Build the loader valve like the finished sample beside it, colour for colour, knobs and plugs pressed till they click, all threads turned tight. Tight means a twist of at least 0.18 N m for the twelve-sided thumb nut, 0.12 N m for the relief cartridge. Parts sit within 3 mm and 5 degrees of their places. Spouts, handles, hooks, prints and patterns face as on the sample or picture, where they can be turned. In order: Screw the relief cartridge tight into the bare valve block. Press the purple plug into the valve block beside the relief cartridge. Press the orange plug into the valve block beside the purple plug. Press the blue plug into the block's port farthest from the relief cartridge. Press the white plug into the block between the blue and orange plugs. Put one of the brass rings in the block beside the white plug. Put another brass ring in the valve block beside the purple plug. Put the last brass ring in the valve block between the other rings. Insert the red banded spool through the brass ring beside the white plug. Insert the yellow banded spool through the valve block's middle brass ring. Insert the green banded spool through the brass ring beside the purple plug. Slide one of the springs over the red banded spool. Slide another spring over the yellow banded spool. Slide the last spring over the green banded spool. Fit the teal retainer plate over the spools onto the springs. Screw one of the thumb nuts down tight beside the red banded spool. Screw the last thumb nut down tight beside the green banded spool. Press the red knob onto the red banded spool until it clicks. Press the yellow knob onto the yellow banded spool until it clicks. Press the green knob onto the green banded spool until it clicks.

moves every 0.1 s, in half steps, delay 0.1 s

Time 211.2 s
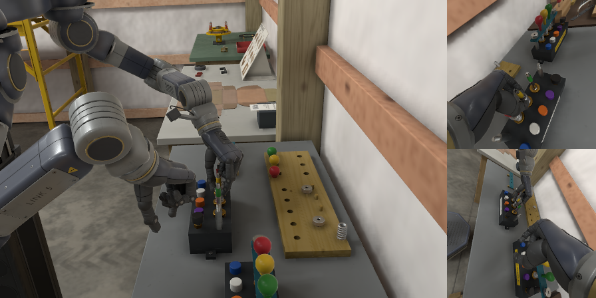C526 R471596389500600500547500588017t515524624i515569625m507543574r490540566l479539559e400589355 L491623457486597480421501561006t516467624i516437625m507455563r490457556l478458551e447580556

Lt501494499i501506499
L498500502t501500500i500501500
Lt500501500i500499500
Lt500503500i500498500
Lt499503500i500497500
Li500497500
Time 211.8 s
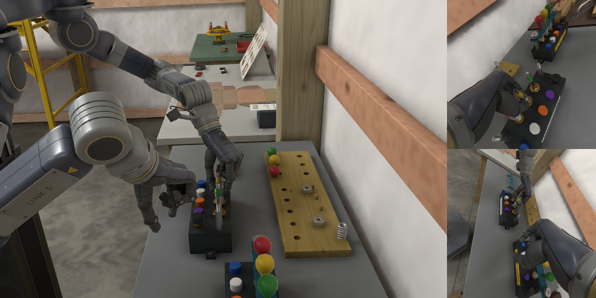C526 R471596389500600500547500588017t515524624i515569625m507543574r490540566l479539559e400589355 L491623457486597480421501561009t516469624i516435625m507455563r490457556l478458551e447580556

Lt500503500i500499500m500501504r500501504l500502503
Lt500503500i500499500m500500506l500501503
R500500504500502500500i500501500 L498496502m500500506r500502507l501502505
R518504512502508500500 L498476502r500500504l500500503
R540512522504518502500 L498454500m500500502r500499503l500500503e518474504
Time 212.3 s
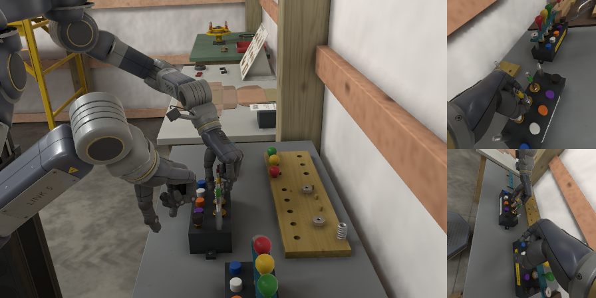C526 R472596389500600500548500588017t515524624i515570625m507543574r490540566l479539559e400589356 L491623457486597480421501561015t515474624i516432625m507455569r490459562l478460555e447580556

R562518530506526504500 L498440500m500500502r500500502l500500502
R578522538508532504500 L496434504t500501500
R584524542510536502500 L490436526502506498500m500500502l500500501
R582524542510536502500 L482444550504510496500r500501501l501500501
R582522542508536502500e548502514 L474458576506514494500m500500502
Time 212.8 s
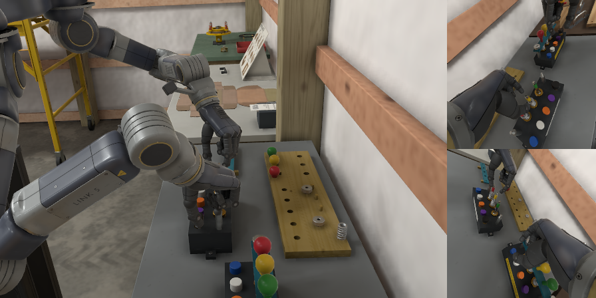C526 R491602399497600508570496571017t515524624i515570625m507544574r490540566l479539559e410591358 L490607460486597482423501563016t515475624i516432625m507456572r490459564l478460558e451572558

R582522542508538502500e550498514 L468470596506518492500r500501501
R584524542508538502500e550500518 L466480604508520492500m499501501l500501501
R584524542510536502500e554500524 L464484604508520494500m499501501r500500501
R584524542510536502500e554498526 L466486604508518494500
R584524540508538502500e556494528 L466488604508518492500
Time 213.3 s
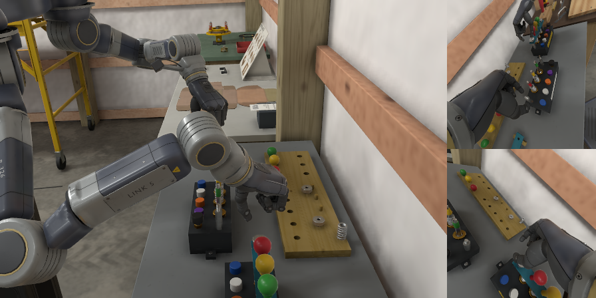C526 R514609410498598518590494543017t515524624i515570625m507544574r490540566l479539559e424591363 L482600487491599490434502575015t515475624i516432625m506457574r490460566l479461559e433566576

R584524540508538502500e556492532 L466488604508518492500
R582524540510536502500e558490536 L464486602506520494500
R584524540510536502500e560488538 L466486600506518494500
R584524540508538502500 L470488592508516494500
R582526540508538502500 L476492572506514494500
